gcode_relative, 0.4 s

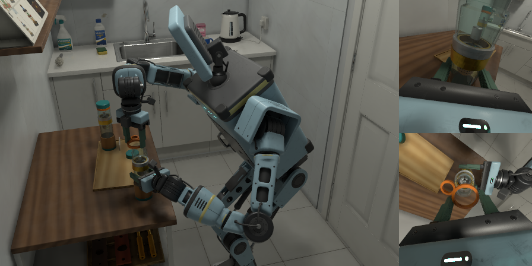R 496 50 251, 1 0 -100, -55 83 0, 59. L 486 32 107, 29 -94 -15, -96 -29 -1, 58. Base. Camera 776 1268 939, -35 -81 -47, -91 41 -2

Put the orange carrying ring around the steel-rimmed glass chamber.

T1 G91 G1 X-5.9 Y-3.4 Z-6.1 A-1.8 B3.9 C0.0 S50.4
T2 G91 G1 X0.0 Y0.0 Z0.0 A0.0 B0.0 C0.0 S46.9
